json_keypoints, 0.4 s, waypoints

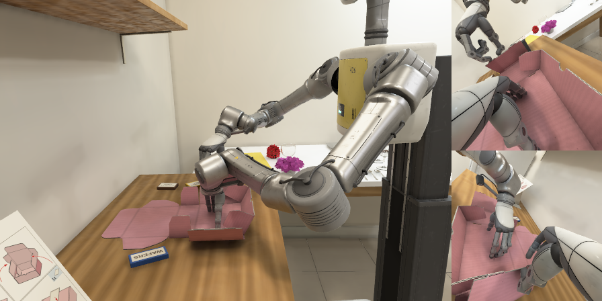R 574 -108 122, 11 14 -98, 68 71 17, 12, tips 16 30 121, 19 68 121, 7 47 78, -11 44 69. L 555 41 16, -2 -4 -100, -8 100 -4, 104, tips 8 13 132, 25 -113 135, 6 -114 135, -11 -114 131. Base. Camera 526 1009 489, -1 -97 -25, -100 2 -5
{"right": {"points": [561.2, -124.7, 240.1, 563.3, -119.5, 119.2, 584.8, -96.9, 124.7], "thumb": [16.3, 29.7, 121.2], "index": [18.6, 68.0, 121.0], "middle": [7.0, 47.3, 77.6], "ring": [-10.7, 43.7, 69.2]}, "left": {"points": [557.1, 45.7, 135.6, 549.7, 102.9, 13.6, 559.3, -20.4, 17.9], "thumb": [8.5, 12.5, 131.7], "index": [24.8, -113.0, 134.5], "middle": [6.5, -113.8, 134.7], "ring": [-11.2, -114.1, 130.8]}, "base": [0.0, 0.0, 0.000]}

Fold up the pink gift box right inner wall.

{"right": {"points": [561.4, -94.1, 243.2, 564.3, -87.9, 122.5, 584.4, -66.8, 127.7], "thumb": [16.3, 30.1, 122.1], "index": [18.2, 70.7, 123.1], "middle": [7.0, 46.2, 79.7], "ring": [-10.7, 43.6, 71.0]}, "left": {"points": [556.9, 47.9, 124.8, 548.0, 101.4, 3.4, 556.9, -12.7, 6.4], "thumb": [9.6, 6.4, 133.2], "index": [24.8, -113.4, 135.0], "middle": [6.5, -101.9, 137.5], "ring": [-11.3, -113.7, 130.6]}, "base": [0.0, 0.1, 0.000]}
